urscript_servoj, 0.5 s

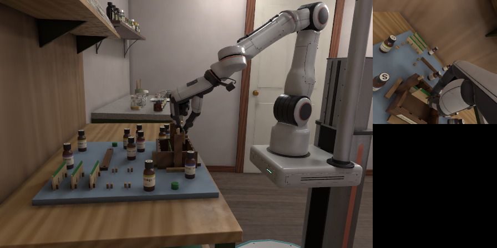R joints -23 -15 134 -64 43 47, 513 68 152, 7 -28 -96, 99 -5 9, 0, tips 22 56 177, 25 75 179, 9 64 89, -15 60 80, -31 59 73. Torso joints 484. Base. Camera 626 1004 365, -13 -97 -21, -99 13 2
servoj([-0.3955, -0.2548, 2.3445, -1.1215, 0.7575, 0.8124])
rq_move(255)
set_thumb([0.022, 0.056, 0.177])
set_index([0.025, 0.075, 0.179])
set_middle([0.009, 0.064, 0.089])
set_ring([-0.015, 0.060, 0.080])
set_little([-0.031, 0.059, 0.073])
set_torso([0.484])
set_base([0.000, 0.000, 0.0000])

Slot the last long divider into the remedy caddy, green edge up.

servoj([-0.4055, -0.2333, 2.3689, -1.1861, 0.7413, 0.9126])
set_thumb([0.024, 0.071, 0.171])
set_index([0.027, 0.058, 0.172])
set_ring([-0.014, 0.060, 0.080])
set_little([-0.030, 0.059, 0.073])
set_base([0.000, 0.000, -0.0001])
